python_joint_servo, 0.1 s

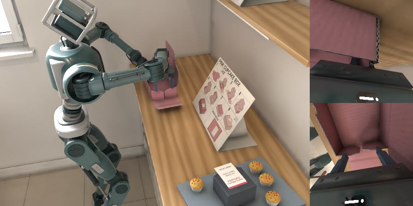R joints 94 8 -103 79 -83 78 -19, 477 15 79, 0 1 -100, 100 -2 0, 84. L joints 87 58 -112 116 -140 54 -103, 502 242 28, 59 -3 -81, 4 100 -1, 12. Torso joints 429. Base. Camera 35 -1447 984, 21 81 -55, 95 -29 -7
right.servo_j([1.641, 0.145, -1.798, 1.376, -1.451, 1.369, -0.336])
right.gripper.move(0.084)
left.servo_j([1.517, 1.009, -1.954, 2.022, -2.452, 0.949, -1.795])
left.gripper.move(0.012)
torso.move(0.429)
base.move(0.000, 0.000, 0.000)

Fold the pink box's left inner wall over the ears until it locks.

right.servo_j([1.621, 0.137, -1.815, 1.368, -1.461, 1.357, -0.339])
left.servo_j([1.483, 0.962, -1.992, 1.978, -2.502, 0.928, -1.739])
left.gripper.move(0.009)
